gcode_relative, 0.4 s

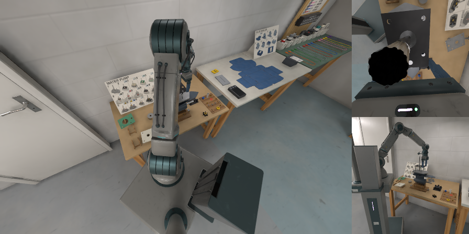R 250 -500 326, 0 0 -100, 86 -51 0, 99. Base. Head -59 55. Camera -39 88 871, 30 -49 -82, -86 -51 0

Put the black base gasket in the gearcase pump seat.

G91 G1 X0.2 Y1.4 Z-4.1 A0.0 B0.0 C0.0 S95.5
